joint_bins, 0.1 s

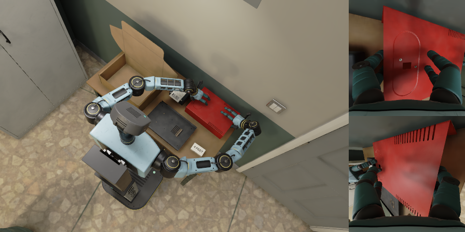R joints 74 55 -76 48 -52 77 -98, 599 -360 97, 24 68 -69, -2 -71 -70, 112, tips 19 -66 131, 19 67 131, -19 67 131, -19 -66 131. L joints 85 -8 -95 46 -92 51 -33, 615 -149 79, 33 -42 -84, -4 -90 43, 82, tips 19 48 131, 19 -49 132, -19 -49 131, -19 48 131. Torso joints 690. Base. Camera -156 -278 1486, 37 14 -92, 56 -82 10

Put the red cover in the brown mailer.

134 131 124 132 130 129 132 255 128 128 128 128 128 128 128 128 128 128 128 128 132 130 129 133 128 131 131 184 128 128 128 128 128 128 128 129 128 128 128 128 128 128 128 128
